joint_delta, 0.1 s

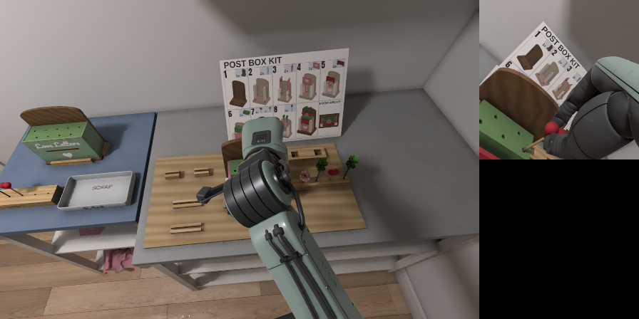R joints -16 -2 116 -38 -70 27, 594 15 1053, 26 -29 -92, 91 -24 33, 1, tips 20 41 148, 22 67 151, 8 54 76, -13 51 67. Torso joints 815. Base. Camera 283 143 1506, 56 -12 -82, -28 -96 -5

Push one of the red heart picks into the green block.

R502496486497515510499t502510497i501491497m500500500r500499501 B500500500
